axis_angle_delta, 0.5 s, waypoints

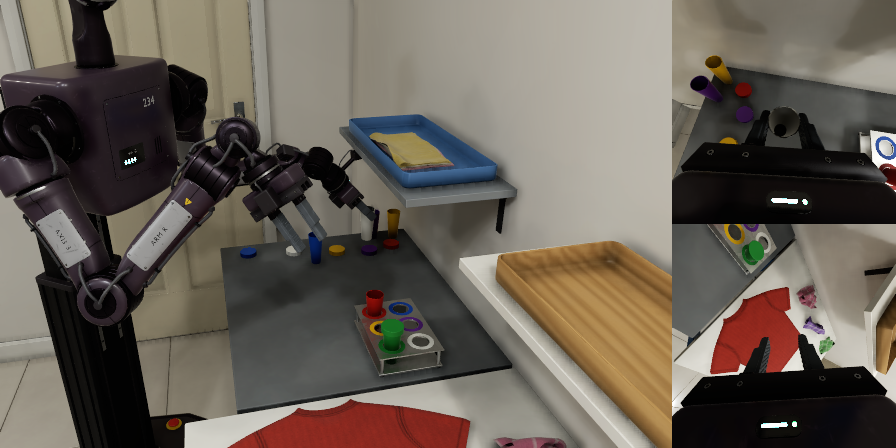R 539 -74 367, 59 2 -81, 81 3 59, 40. L 459 465 185, 51 44 -74, 65 -76 0, 40. Base. Camera 917 -860 797, -35 84 -42, 92 38 -1

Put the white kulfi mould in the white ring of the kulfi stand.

right position: 0.0 0.0 0.0; rotation: 0.97 0.21 0.07 0.1
left position: 11.7 -15.6 -0.2; rotation: 0.01 -0.03 -1.00 14.6; gripper: 3.7
base: 0.0 0.0 0.0
